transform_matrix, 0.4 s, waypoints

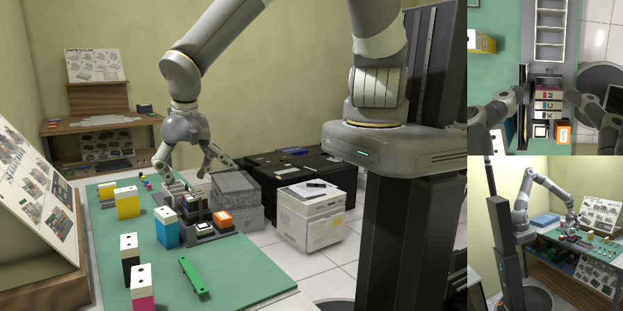R 523 -127 128, 0 -26 -96, -99 -13 3, 59, tips 0 -42 176, 30 122 159, 0 40 178, -30 125 157. Camera 650 628 394, -31 -91 -28, -94 33 -3
matrix: 0.132 -0.991 0.004 0.523 -0.956 -0.128 -0.265 -0.127 0.263 0.031 -0.964 0.128; gripper: 0.059; thumb: 0.000 -0.042 0.176; index: 0.030 0.122 0.159; middle: 0.000 0.040 0.178; ring: -0.030 0.125 0.157

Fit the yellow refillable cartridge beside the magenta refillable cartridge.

matrix: 0.138 -0.990 -0.012 0.633 -0.983 -0.135 -0.128 -0.236 0.125 0.030 -0.992 0.130; index: 0.030 0.125 0.156; ring: -0.030 0.124 0.157
